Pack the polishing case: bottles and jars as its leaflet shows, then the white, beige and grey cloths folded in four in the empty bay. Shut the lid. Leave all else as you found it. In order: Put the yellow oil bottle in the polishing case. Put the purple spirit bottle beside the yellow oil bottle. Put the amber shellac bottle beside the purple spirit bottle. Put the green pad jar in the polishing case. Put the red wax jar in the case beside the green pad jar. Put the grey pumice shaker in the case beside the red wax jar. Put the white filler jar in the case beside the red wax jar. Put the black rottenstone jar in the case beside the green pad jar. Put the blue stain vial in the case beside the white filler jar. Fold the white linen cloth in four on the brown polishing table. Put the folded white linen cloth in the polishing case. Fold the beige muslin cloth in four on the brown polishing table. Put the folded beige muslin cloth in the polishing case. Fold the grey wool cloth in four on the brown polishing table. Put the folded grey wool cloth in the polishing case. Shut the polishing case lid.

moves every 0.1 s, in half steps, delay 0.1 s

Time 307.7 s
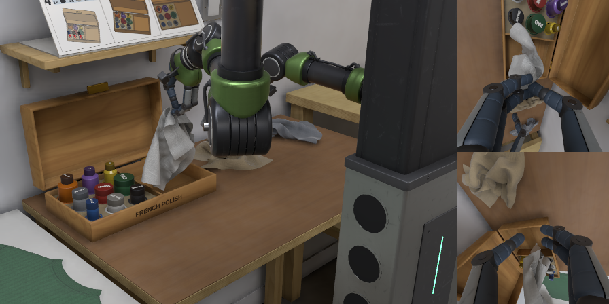C523 R510637612467594509550525417027t500477645i512521647m488521647e603586537 L474616589476592530433462563000t500502640i512493645m488498642e509587477

R607492508483516501500t500497501i500503500m500503500 L565438470507496495500
R607492508483514501500t500498501 L567440472507494495500
R602494507483514501500t500497500i500503500m500503500 L564440472506494497500
R594494507483514501500 L561444475506496497500
R581494507484514499500t500497500i500503500m500503500 L554450476506496497500
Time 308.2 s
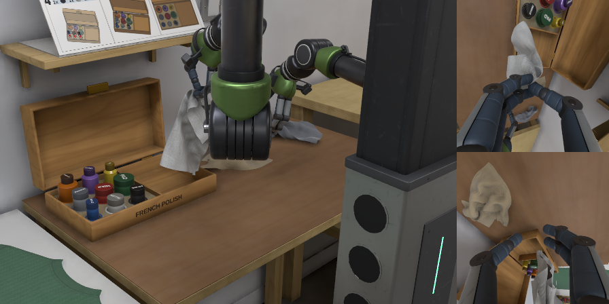C523 R532635614467594500540514410034t500474646i512525647m488525647e606585527 L488603584478591534430461559000t500502640i512493645m488498642e509587473

R560494503490512499500t500498500 L544460478506498497500
R535496500 L535470483
L519482488
R504498498499500499500
hold
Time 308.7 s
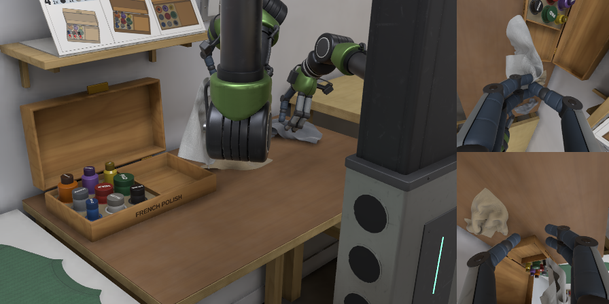C523 R544635615466594496534508406040t500471646i512528647m488528647e605584522 L497595580479590537428460557000t500502640i512493645m488498642e509587472

hold
hold
hold
hold
hold
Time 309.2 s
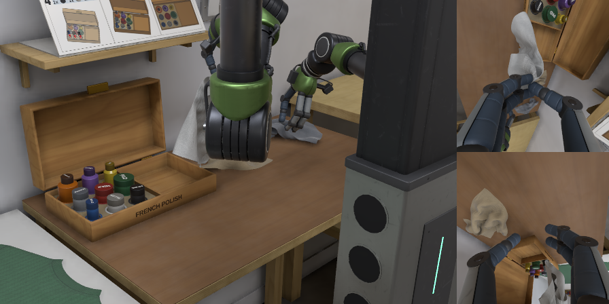C523 R544635615467594495534507406040t500471646i512528647m488528647e604584523 L497595580479591537428460557000t500502640i512493645m488498642e509587472

R500498497
L500500497
hold
R500500497
hold
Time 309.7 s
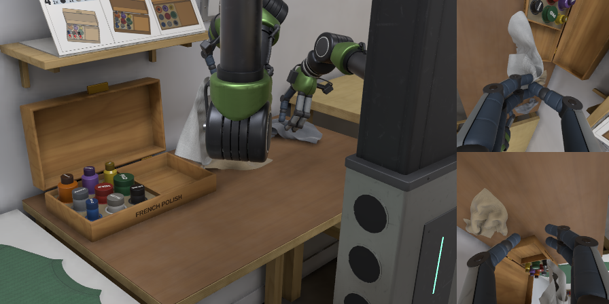C523 R543634615467594495534507406040t500471646i512528647m488528647e604584523 L497595580479591537428460557000t500502640i512493645m488498642e509587472

hold
hold
B500496500
B500488500
B500478500
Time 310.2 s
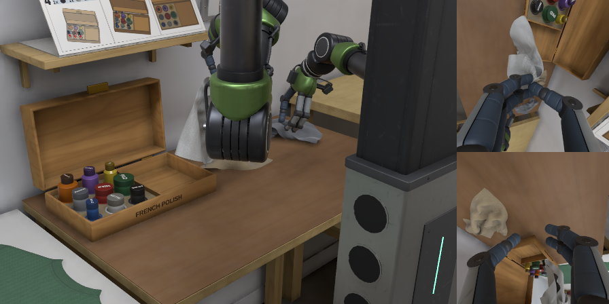C523 R543635615467594495534507406040t500471646i512528647m488528647e605584523 L497595580479591537428460557000t500502640i512493645m488498642e509587473

L509498502500498500500 B500469500
B499460500
B499453501
B499447501
B500442500
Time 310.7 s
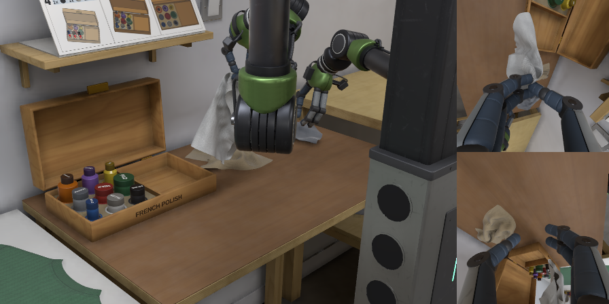C523 R557635626467594495534507406040t500471646i512528647m488528647e619584534 L511595591479591537427460556000t500502640i512493645m488498642e523587484

B499439500
B499438501
B499437501
B500438500
B500440500
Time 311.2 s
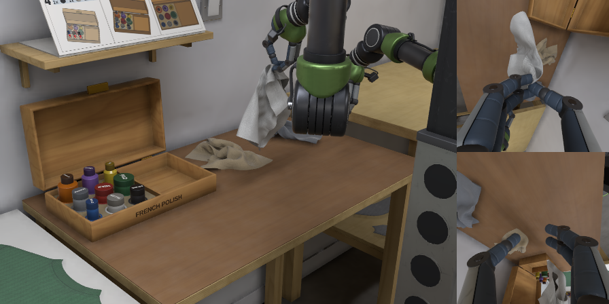C523 R583635647467594495534507406040t500471646i512528647m488528647e644584555 L536595612479591536427460556000t500502640i512493645m488498642e549587504

B500444500
B499449501
B499456501
B500463500
B500472500
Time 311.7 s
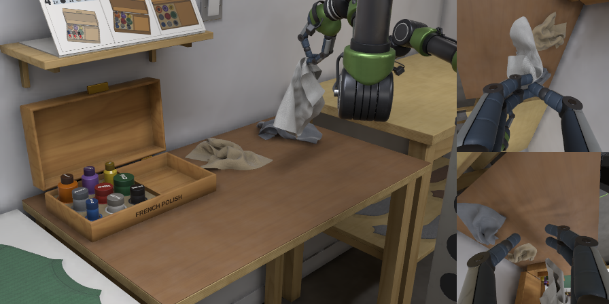C523 R605635666467594495534507406040t500471646i512528647m488528647e667584574 L559595631478591536427460556000t500502640i512493645m488498642e571587522

B500481500
B500490500
hold
hold
hold
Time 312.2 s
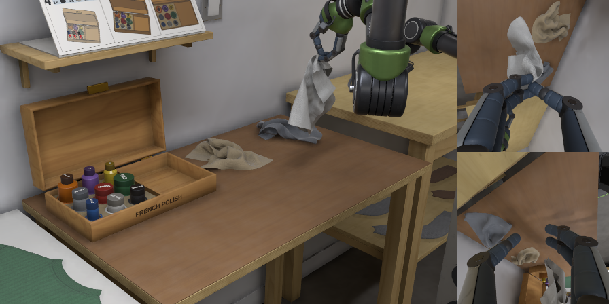C523 R612635671467594495534507406040t500471646i512528647m488528647e674584580 L566595636478591536427460556000t500502640i512493645m488498642e578587528

hold
hold
hold
hold
hold
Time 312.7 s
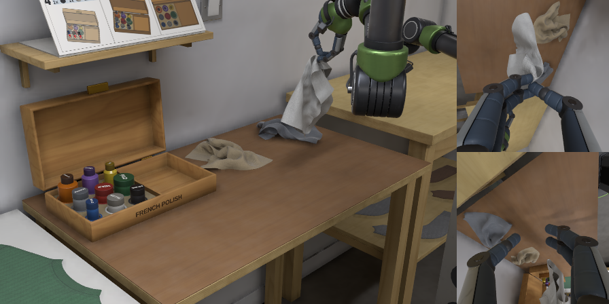C523 R612635671467594495534507406040t500471646i512528647m488528647e673584579 L566595636479591536427460556000t500502640i512493645m488498642e578587528

hold
hold
hold
hold
hold
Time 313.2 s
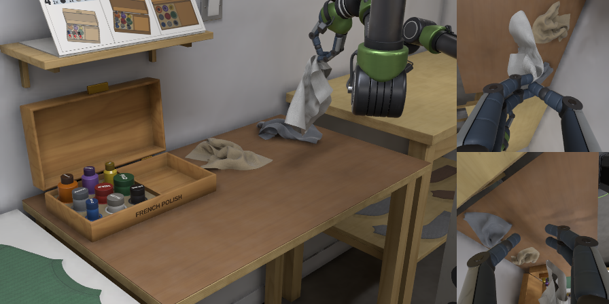C523 R612635671467594495534507406040t500471646i512528647m488528647e674584579 L566595636479591536427460556000t500502640i512493645m488498642e578587529

hold
hold
hold
hold
hold
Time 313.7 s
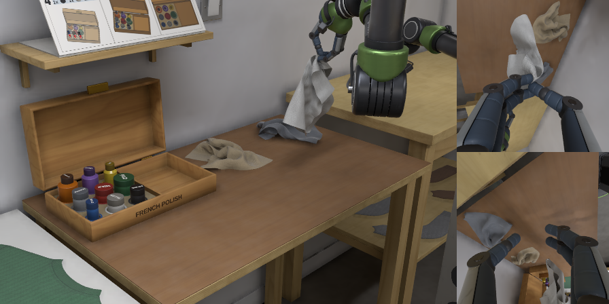C523 R612635671467594495534507406040t500471646i512528647m488528647e674584579 L566595636479591536427460556000t500502640i512493645m488498642e578587529

hold
hold
hold
hold
hold
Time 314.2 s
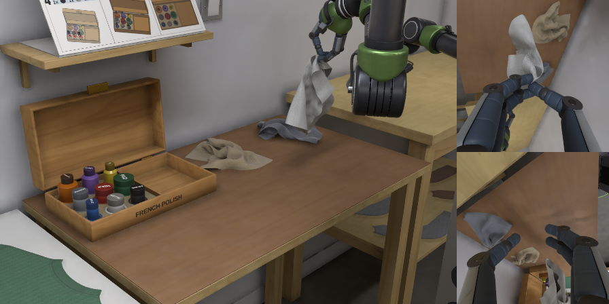C523 R612635671467594495534507406040t500471646i512528647m488528647e674584579 L566595636479591536427460556000t500502640i512493645m488498642e578587529

hold
hold
hold
hold
hold
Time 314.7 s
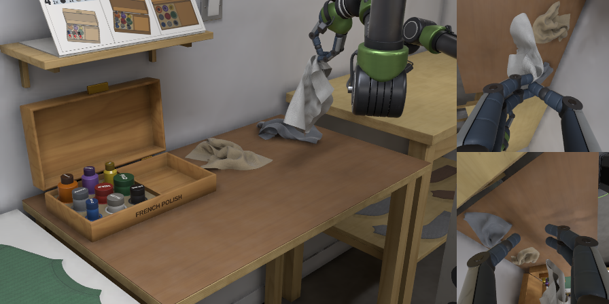C523 R612635671467594495534507406040t500471646i512528647m488528647e674584579 L566595636479591536427460556000t500502640i512493645m488498642e578587529

hold
hold
hold
hold
hold
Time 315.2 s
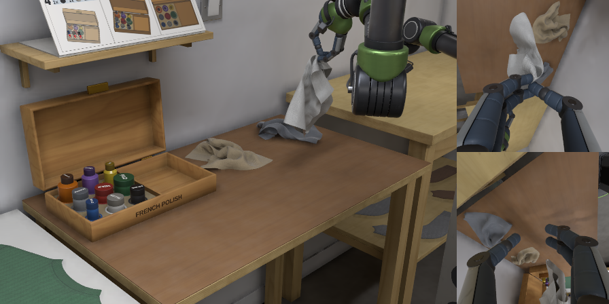C523 R612635671467594495534507406040t500471646i512528647m488528647e674584579 L566595636479591536427460556000t500502640i512493645m488498642e578587529

L498504479
L491510459
L488518437
L484522426
L484522417
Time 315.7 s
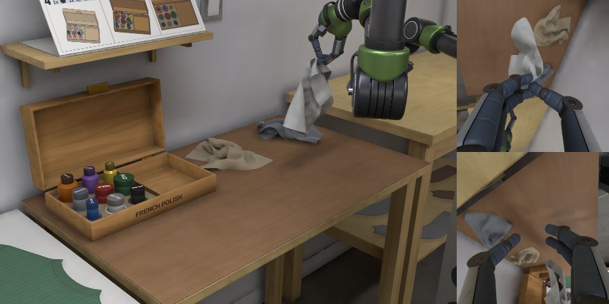C523 R612635671467594495534507406040t500471646i512528647m488528647e674584579 L565596631479591536427460556000t500502640i512493645m488498642e577587523

L483524416
L483524416
L483524416
L483524416500502500500
L483526416
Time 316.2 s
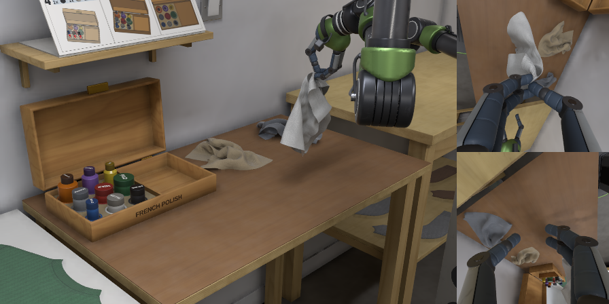C523 R612635671467594495534507406040t500471646i512528647m488528647e673584579 L561601614479591537427460556000t500502640i512493645m488498642e574583502

L484528417
L486534424499500501500
L495550449
L503566479
L512574511
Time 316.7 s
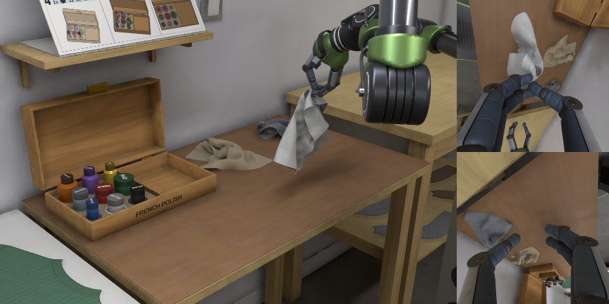C523 R612635671467594495534507406040t500471646i512528647m488528647e674584579 L558608598479591537428460556000t500502640i512493645m488498642e573574483

L515572533499500499500
L518566552497502497500
L519560559497502497500
L521558563497502497500
L519556564497502497500
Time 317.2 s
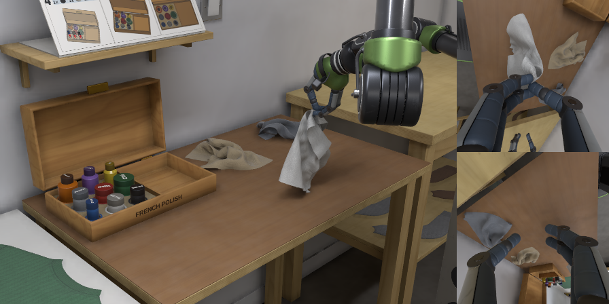C523 R612635671467594495534507406040t500471646i512528647m488528647e674584579 L561623604480591535428462557000t500502640i512493645m488498642e572577489

L519556564497502497500
L518554563496502496500
L518554563
L518554563497502497500
L519556564497502497500
